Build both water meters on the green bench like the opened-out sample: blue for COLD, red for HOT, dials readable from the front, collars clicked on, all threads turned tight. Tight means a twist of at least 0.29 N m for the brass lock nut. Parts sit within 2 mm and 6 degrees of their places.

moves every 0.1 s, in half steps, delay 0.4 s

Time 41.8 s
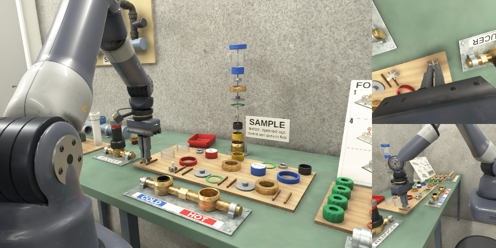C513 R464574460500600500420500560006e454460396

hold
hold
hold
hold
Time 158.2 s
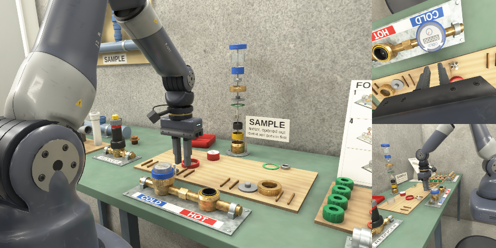C513 R494567427500600499420501560022e466448375

R497500505
hold
hold
hold
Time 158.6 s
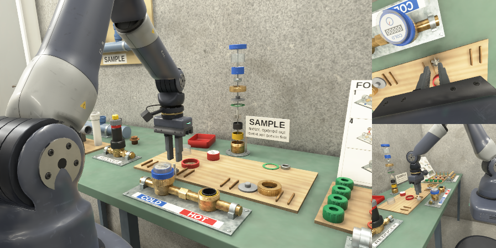C513 R489569439500600499420501560022e465452383

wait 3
R500506496
R500514496
R499522497
R501524498
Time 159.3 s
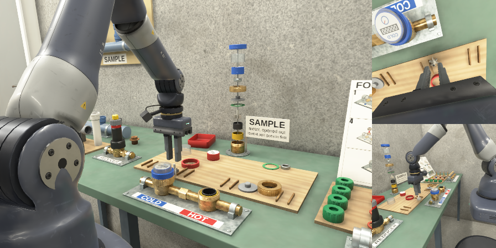C513 R488569440500600500420500560022e465453383

R501520498
R501512498
hold
hold
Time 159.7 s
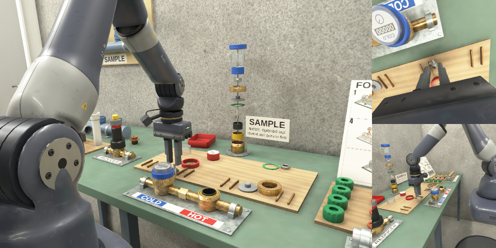C513 R488573440500600500420500560022e465454385

R499498497500500500478
hold
hold
R500500500
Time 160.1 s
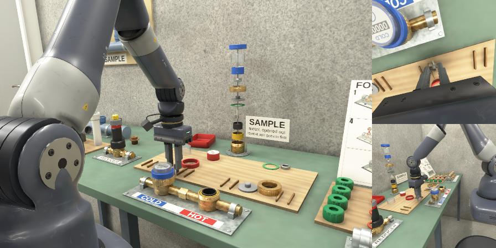C513 R488575440500600500420500560022e466455387

hold
hold
hold
hold
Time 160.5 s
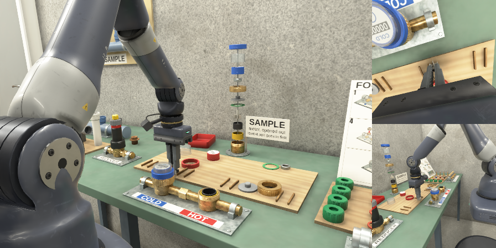C513 R488575440500600500420500560007e466455386

R502482496
R504464488
R520454458
R535456426
R545468402
R548482392
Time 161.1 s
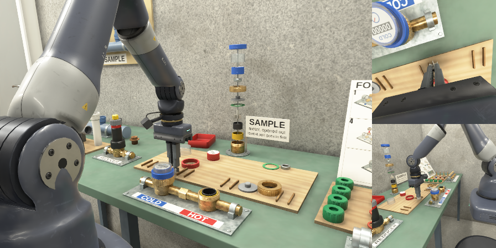C513 R489573440500600500420500560006e466454386

R550492388
R551494387
R545496397
R541496411
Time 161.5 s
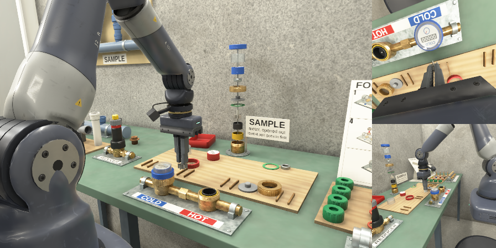C513 R496565423500600500420500560006e466447373

R530498435
R519500460500500500500
R510500476
R507498488
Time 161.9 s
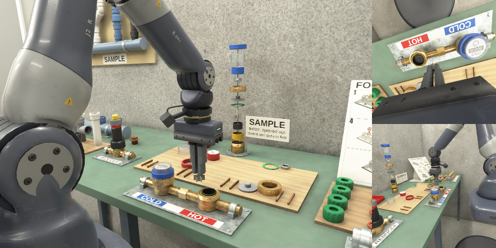C513 R507564400500600500420500560006e468443360

hold
hold
hold
hold
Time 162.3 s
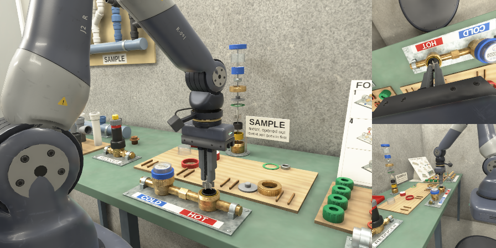C513 R510564392500600500420500560006e469441355

hold
R499500502
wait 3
R499506497
R497514496
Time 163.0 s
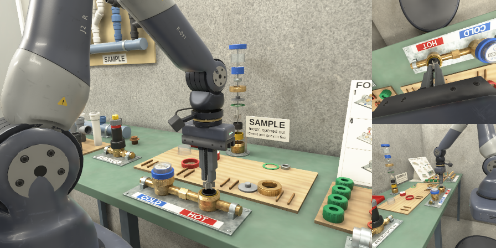C513 R510564392500600500420500560006e469441355

R498514499
R498510499
R498510499
R501510498
R501512498
